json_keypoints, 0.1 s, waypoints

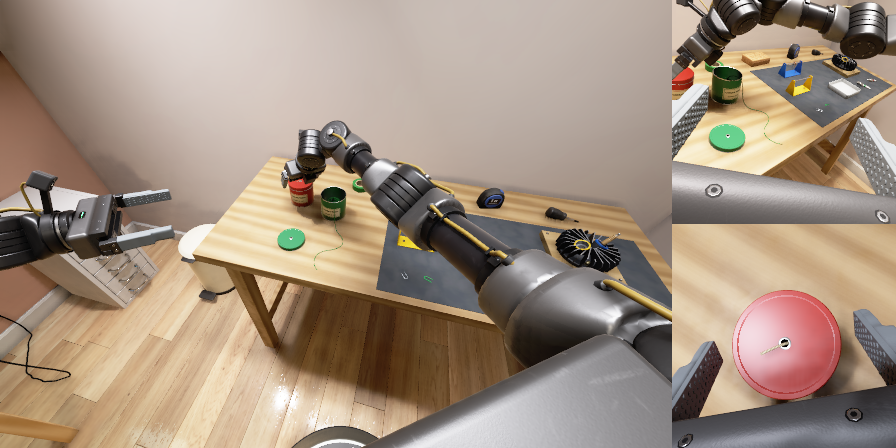R 831 -153 909, 58 8 -81, 15 -99 0, 102. L 560 151 1090, 13 -98 -12, -99 -14 5, 110. Camera 127 -27 1413, 66 -23 -71, -33 -94 0
{"right": {"points": [761.3, -162.7, 1006.4, 821.6, -92.5, 908.6, 839.5, -213.2, 909.2]}, "left": {"points": [544.0, 268.8, 1104.7, 495.7, 141.7, 1093.6, 624.2, 159.9, 1086.8]}}

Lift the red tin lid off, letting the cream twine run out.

{"right": {"points": [760.5, -164.1, 1002.3, 821.6, -92.9, 905.8, 840.4, -213.4, 905.8]}, "left": {"points": [543.7, 268.5, 1105.1, 495.4, 141.3, 1093.9, 623.9, 159.5, 1087.1]}}
